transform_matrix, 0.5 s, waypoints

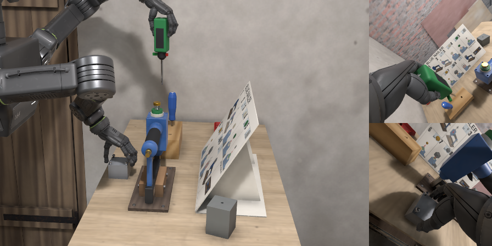R 377 73 849, 0 0 -100, 100 0 0, 69, tips 13 0 104, 17 78 105, 3 84 105, -11 83 102, -24 85 88. L 486 267 1217, 0 -4 -100, -99 17 0, 36, tips 13 -17 104, 18 -65 106, 4 -66 105, -10 -58 102, -23 -61 92. Base. Camera 661 -1251 1463, -6 94 -34, 100 7 2
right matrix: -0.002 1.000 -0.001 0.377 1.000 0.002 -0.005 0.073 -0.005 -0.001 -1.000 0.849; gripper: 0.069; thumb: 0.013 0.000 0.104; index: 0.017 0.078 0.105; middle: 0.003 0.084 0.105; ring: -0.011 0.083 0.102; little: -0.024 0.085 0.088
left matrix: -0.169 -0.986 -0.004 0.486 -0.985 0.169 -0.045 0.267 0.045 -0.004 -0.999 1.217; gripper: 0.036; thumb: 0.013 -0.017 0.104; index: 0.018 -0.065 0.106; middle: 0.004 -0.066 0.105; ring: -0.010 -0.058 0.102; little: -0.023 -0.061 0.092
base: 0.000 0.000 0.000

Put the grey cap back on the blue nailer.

right matrix: -0.002 1.000 0.001 0.376 1.000 0.002 -0.003 0.073 -0.003 0.001 -1.000 0.835; gripper: 0.054; thumb: 0.013 0.008 0.104; index: 0.017 0.075 0.105; middle: 0.003 0.074 0.105; ring: -0.011 0.073 0.102; little: -0.023 0.080 0.089
left matrix: -0.169 -0.986 -0.003 0.485 -0.985 0.169 -0.045 0.267 0.045 -0.005 -0.999 1.217; gripper: 0.021; thumb: 0.017 -0.055 0.087; index: 0.017 -0.041 0.100; middle: 0.004 -0.050 0.099
